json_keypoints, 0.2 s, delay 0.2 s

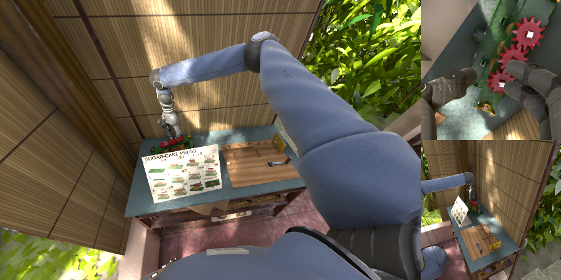R 817 64 250, -1 3 -100, 79 61 1, 36, tips 0 -30 176, 15 28 178, -15 29 178. Base. Head -13 46. Camera 138 -21 869, 68 -15 -72, -22 -98 0
{"arm": {"points": [819.0, 60.3, 369.7, 795.3, 46.7, 249.6, 839.6, 80.5, 249.9], "thumb": [0.0, -29.7, 176.3], "index": [15.2, 28.1, 178.0], "middle": [-15.2, 29.0, 177.9]}, "base": [0.0, 0.0, 0.000], "head": [-0.222, 0.798]}

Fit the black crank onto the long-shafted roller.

{"arm": {"points": [802.2, -42.0, 354.2, 780.4, -49.2, 234.3, 818.7, -25.6, 234.3], "thumb": [0.0, -22.0, 174.6], "index": [15.2, 21.6, 177.1], "middle": [-15.2, 23.8, 177.3]}, "head": [-0.219, 0.798]}
